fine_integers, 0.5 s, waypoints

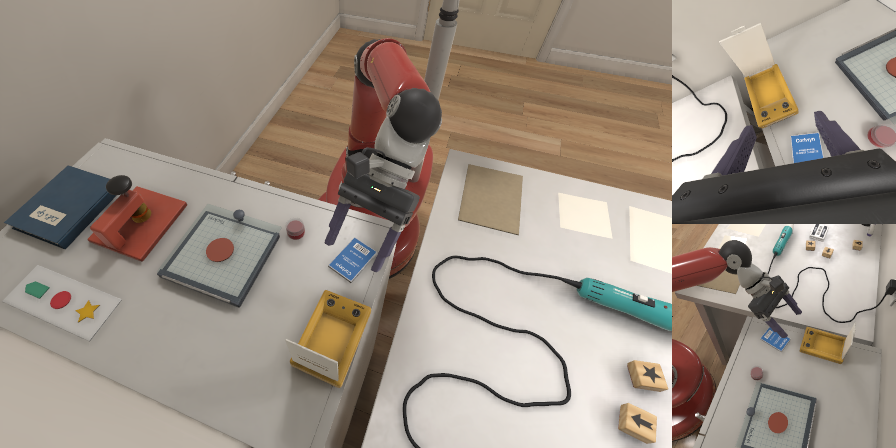R 600 150 899, 69 -16 -71, -24 -97 -2, 78. Camera 891 242 1398, -54 -22 -81, -36 93 -2
59956,15040,89900,28145,-3466,11646,7800

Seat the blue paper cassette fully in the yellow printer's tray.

53398,14746,85187,28417,-4677,9736,6900
